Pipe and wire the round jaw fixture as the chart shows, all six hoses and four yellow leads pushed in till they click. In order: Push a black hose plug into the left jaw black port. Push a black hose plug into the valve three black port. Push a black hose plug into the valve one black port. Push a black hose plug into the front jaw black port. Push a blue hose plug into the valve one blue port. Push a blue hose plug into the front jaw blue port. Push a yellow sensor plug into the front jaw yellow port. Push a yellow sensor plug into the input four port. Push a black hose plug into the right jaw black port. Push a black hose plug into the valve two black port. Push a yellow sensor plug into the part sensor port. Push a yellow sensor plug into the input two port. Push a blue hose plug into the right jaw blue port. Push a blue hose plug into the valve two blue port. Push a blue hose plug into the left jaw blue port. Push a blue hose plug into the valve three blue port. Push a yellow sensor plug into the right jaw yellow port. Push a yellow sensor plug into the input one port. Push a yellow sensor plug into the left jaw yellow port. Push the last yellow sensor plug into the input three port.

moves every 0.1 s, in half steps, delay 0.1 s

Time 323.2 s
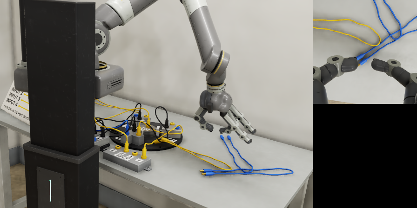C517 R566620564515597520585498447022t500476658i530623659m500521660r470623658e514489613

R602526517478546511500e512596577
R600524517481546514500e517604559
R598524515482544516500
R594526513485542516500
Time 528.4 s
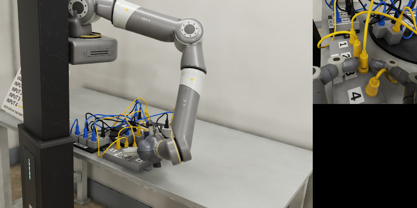C517 R487644574449536578583500555022t500477658i530618663m500522660r470621660e529535572

Rt500499500i500505496m500505500r500504496
Ri500505496m500499500r500505496
Rt500501500i500505496m500496500r500504496
R497492503t500503499i500502498m500497499r500502498
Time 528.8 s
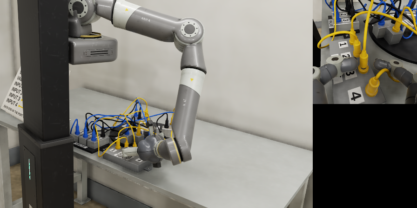C517 R487644574449536578583500555025t500476658i530623659m500524660r470624658e529535572

R493484508t500508497i500498501m500491496r500497502
R492480509t500501500i500501499m500497499r500501500
R493480508t500504498i500496503m500491496r500496504
R497488505501502502500t500498501i500502499m500500501r500502499
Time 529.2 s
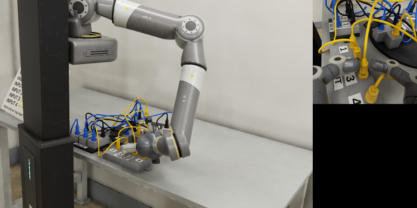C517 R486640575449537578583500555015t500480656i530623658m500518657r470623658e530532574

Rt500497502i500502498m500503503r500502499
Rt500497502
Rt500503501m500498502
Rt500506500
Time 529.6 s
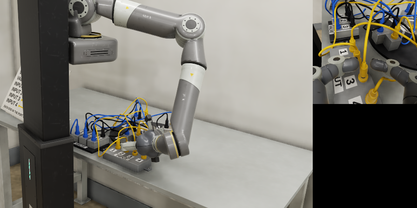C517 R486640576449536578584500555018t500478658i530624657m500519660r470624657e530531574

Rm500495500
Rt500505500m500495500
Rt500498500m500495500
Rm500498500
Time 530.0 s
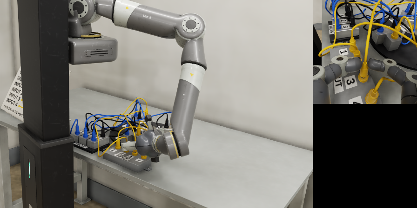C517 R486640576449536578584500555008t500483658i530625657m500514661r470625657e530531574

Rt500505497i500497503m500491495r500497503
Rt500513493i500494505m500482488r500493506
Rt500518489i500493506m500476482
Rt500516491i500492506m500476484r500492506
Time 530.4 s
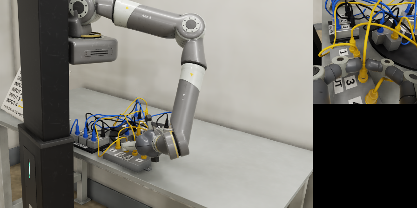C517 R486639576449536578584500555002t500485656i530620661m500510658r470619662e530531574

Rt500513493i500492506m500481488r500492506
Rt500512494i500492506m500481489r500492506
Rt500514493i500492505m500479487r500492505
R500502500501500502500t500516491i500492505m500476484r500492505
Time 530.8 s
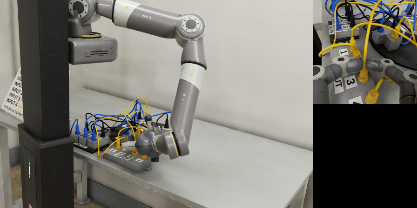C517 R486639576449536578584500555001t500485657i530611668m500510658r470610668e530531574

R502504499508500507500i500492505r500492505
R503508497516500513500i500492505r500492505
R503512497512500511500i500492505r500493504
R502516499i500493504r500496502
